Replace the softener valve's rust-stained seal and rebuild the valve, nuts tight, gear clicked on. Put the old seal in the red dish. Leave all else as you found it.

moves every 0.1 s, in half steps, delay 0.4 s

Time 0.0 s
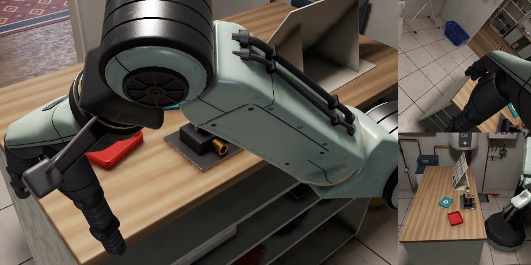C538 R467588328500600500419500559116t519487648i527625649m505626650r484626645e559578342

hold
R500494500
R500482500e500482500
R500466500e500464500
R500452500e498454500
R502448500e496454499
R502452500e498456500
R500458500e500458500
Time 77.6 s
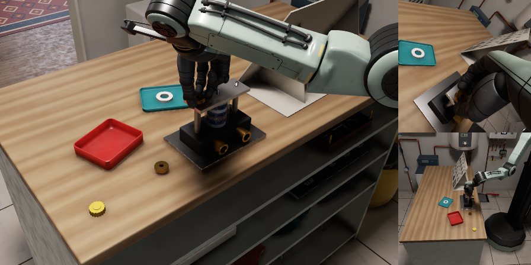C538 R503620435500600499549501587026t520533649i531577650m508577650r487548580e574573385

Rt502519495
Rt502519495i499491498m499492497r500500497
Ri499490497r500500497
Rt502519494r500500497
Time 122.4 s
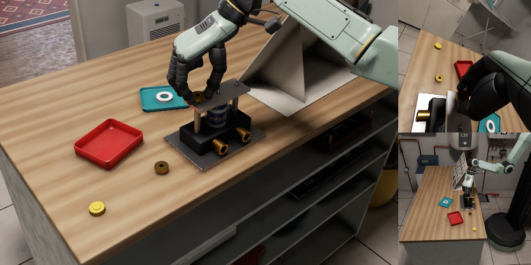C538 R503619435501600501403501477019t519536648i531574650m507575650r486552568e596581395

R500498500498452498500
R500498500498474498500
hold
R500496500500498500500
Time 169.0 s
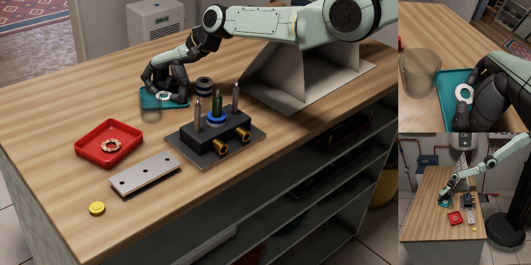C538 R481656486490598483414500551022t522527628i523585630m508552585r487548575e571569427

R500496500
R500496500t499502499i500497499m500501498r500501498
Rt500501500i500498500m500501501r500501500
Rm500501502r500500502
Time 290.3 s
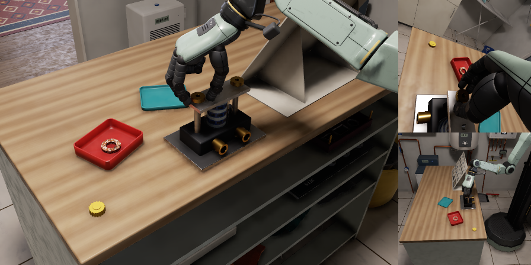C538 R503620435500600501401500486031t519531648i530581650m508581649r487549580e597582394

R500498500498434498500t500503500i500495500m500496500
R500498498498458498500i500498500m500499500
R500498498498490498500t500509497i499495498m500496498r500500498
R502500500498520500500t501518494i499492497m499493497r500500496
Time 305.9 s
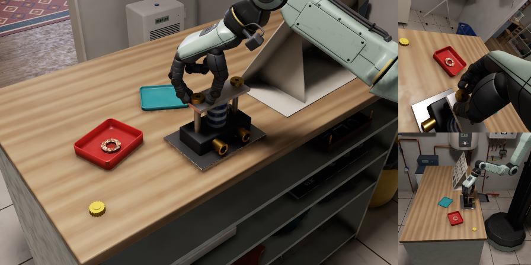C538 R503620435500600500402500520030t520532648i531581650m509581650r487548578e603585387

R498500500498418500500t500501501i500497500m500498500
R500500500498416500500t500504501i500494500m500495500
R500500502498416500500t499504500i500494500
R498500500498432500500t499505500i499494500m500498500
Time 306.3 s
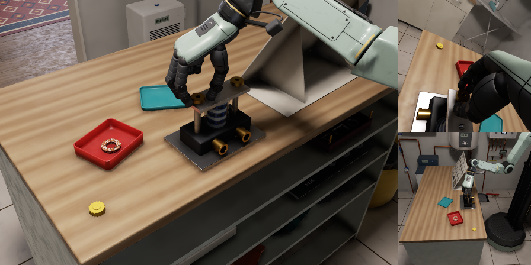C538 R503620435500600501405500467031t520531648i531581650m509581650r487548579e595581397

R500500498498454500500t499502500i499497499m500501500
R502500498500486500500t500508498i499496498m500496498r500500499
R502500500500518500500t500509497m499494498r500500497
R500500500500548500500t501511497i500495499m499493498r500500496
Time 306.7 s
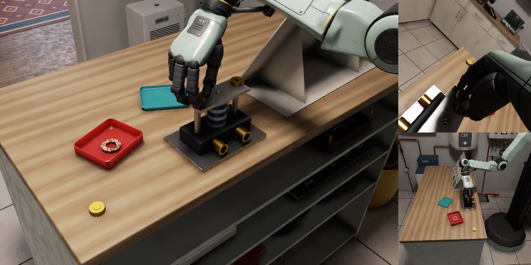C538 R503620435500600500442500418025t520534649i531578651m508578650r487548579e582571408

R500500500500572500500i499494499
R500500500500584500500t501511497m500493498r500500497
R500500500500584500500t501513497m500492498r500500497
R500500500500580502500t501514496i499493498m500492497r500501497
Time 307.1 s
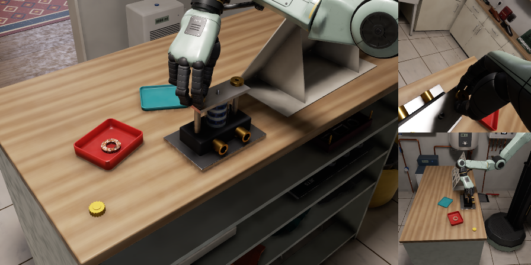C538 R503620435500600500456500410022t520536649i531575650m509578650r487548579e579568410

R500500500502576502500t501515496m500491497
R500500500502574500500r500501498
R500500500502570500500t502517495i499492497m500491496r500501498
R500500500502566500500
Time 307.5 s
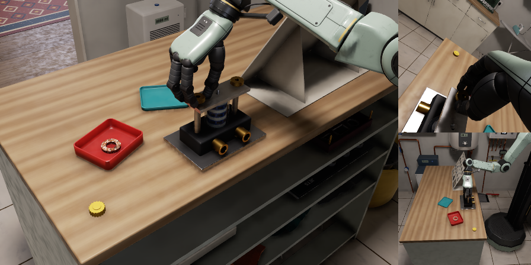C538 R503620435501600499412500452021t519536648i531575650m508577650r487549574e592578400

R500500500500564500500t502519495m499490496r500501499
R502500502500564500500
R502500502502564500500t502520494i498491498m499489496r500501499
R500500500502564500500t502521493i497490497m500489495r500500498
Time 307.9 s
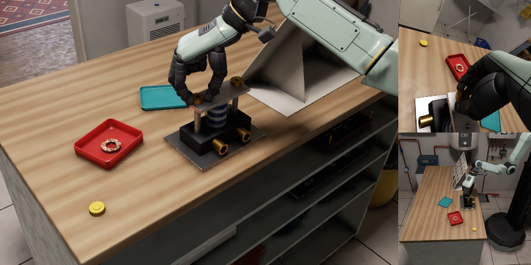C538 R503620435500600500400500500020t519536649i531574650m508577650r487550571e601584389

R500500502500564500500
R500500502500564500500t502522492i497489496m500489495r500500499
R500500502500564498500
R502500502500566498500
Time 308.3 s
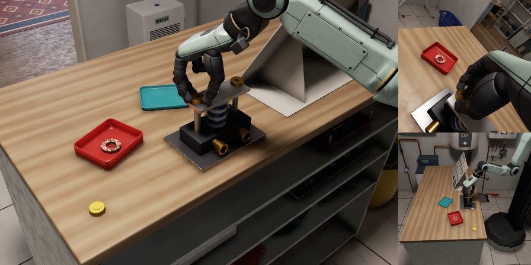C538 R503620435500600500415500553019t520537649i532575650m508576650r487551570e604586383

R502500502502570498500
R502500502500574498500
R502500502500578500500
R502500502500582498500
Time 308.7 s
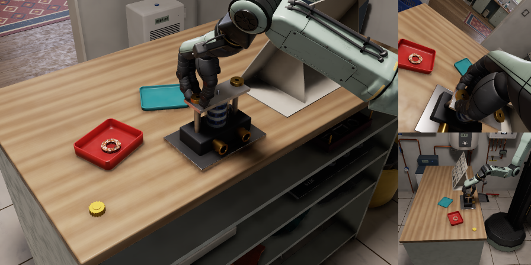C538 R503620435500600500450500587019t519537648i531574650m508575649r487551568e600585381

R502498502500578498500t502515496i499493498m500493497r500500499
R502498502500560498500t500504500i500499500m500498500r500500499
R504498501498538498500t500499500i500501500m500501500r500500501
R504498501r500500501
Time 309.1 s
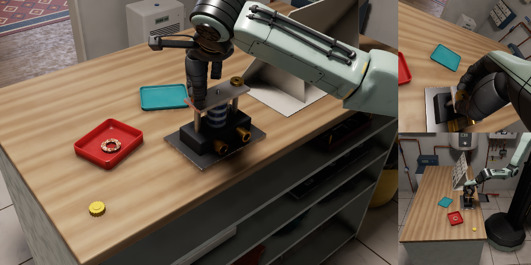C538 R503620435499600500504500600019t519537648i531574650m508575649r487551568e588581382

R502500500498504500500i500501499m500501499
Rt500501499i500501500m500502500
Rt500498499i500504500m500504500
Ri499505500
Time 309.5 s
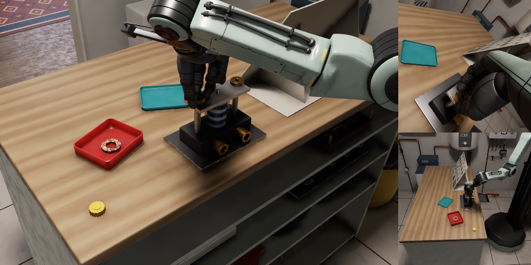C538 R503620435500600501548499588022t519534649i531575650m508576650r487551568e575574384

R500500500500490500500t500498500i499503500
R500500500500478500500i500502500r500499503
R502500500500456500500r500499506
R502500500500432500500m500501500r500498508
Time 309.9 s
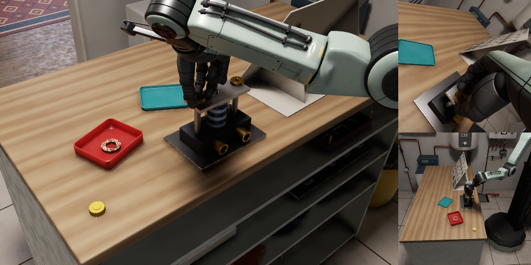C538 R503620435500600500550500587026t519533648i531577650m508578649r487551568e574573385

R502500500500420500500r500499506
R502500498500418502500r500499504
R500500500500422502500r500499503
R500500500500428502500
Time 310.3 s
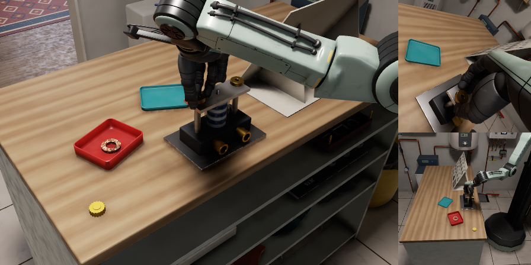C538 R503620435500600500538500592031t519531648i531580650m508580649r487550570e579576383

R500500500500432502500r500500501
R500500500500432502500
R500500500500434502500
R502500502500436502500
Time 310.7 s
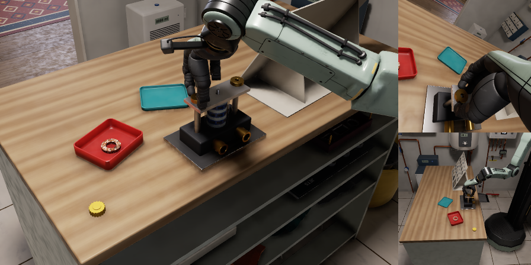C538 R503620435501600500474500596032t519531648i531581650m508581649r487548578e594583381

R500500502500436502500
R500500500500436502500
R500500500498436502500
R500500502498436502500
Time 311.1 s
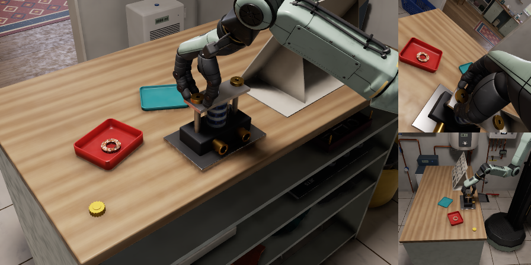C538 R503620435501600500429500571032t519531648i531581650m508581649r487548579e603585382

R500498502498436502500
R500500500498432500500
R500500502498430500500
R500500502498426500500
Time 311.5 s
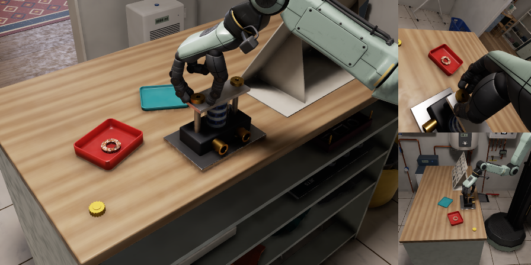C538 R503620435500600501406500535032t519531648i531581650m508581649r487548579e603585386

R500500500498422500500
R500500502498418500500t500502500i500498500m500498500
R500500502498416500500t500505500i500495500m500495500
R500500500498418498500t500508500i500496500m500492500
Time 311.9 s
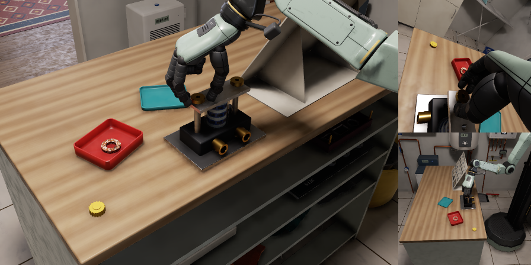C538 R503620435500600500402500479032t519531648i531581650m508581649r487548579e597582394

R500498500498436498500t500503500i500496500m500496500
R500498500498460498500t500502500i499498500m500499500
R500500498498494500500t501514496i498493498m500494497r500500498
R502500498500524500500t502525491i498488496m499489495r500500496
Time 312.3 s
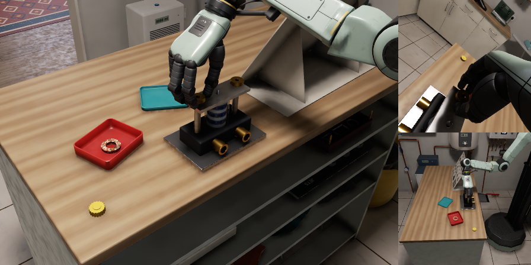C538 R503620435499600500427500432029t520532648i531580650m508580649r487548579e585573406

R502500498500554500500t503529489i498486495m499488494
R500500498500576500500t503529489i498485495m499486494r500500496
R500498498500584500500t503528490r500500497
R500498498500586500500r500500497
